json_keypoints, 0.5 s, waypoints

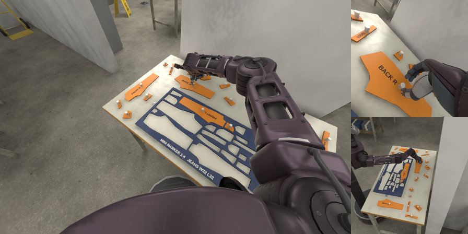R 662 -196 845, 0 0 -100, 79 -61 0, 23, tips 12 21 104, 20 56 105, 6 57 105, -8 34 55, -18 33 50. Base. Camera 120 -12 1346, 53 -7 -85, -14 -99 0
{"arm": {"points": [662.5, -196.0, 965.3, 645.1, -183.1, 845.4, 679.1, -209.2, 845.3], "thumb": [12.2, 21.5, 104.0], "index": [19.8, 56.5, 105.0], "middle": [5.8, 57.3, 105.0], "ring": [-7.9, 33.8, 55.1], "little": [-18.0, 32.7, 50.1]}, "base": [0.0, 0.0, 0.000]}

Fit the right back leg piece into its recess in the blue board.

{"arm": {"points": [662.5, -195.5, 949.9, 648.9, -185.3, 829.9, 675.8, -205.9, 829.9], "thumb": [12.2, 25.5, 104.0], "index": [19.8, 52.5, 105.0], "middle": [5.6, 51.4, 105.0], "ring": [-7.9, 33.9, 55.1], "little": [-17.8, 32.7, 50.1]}, "base": [0.0, 0.2, 0.000]}
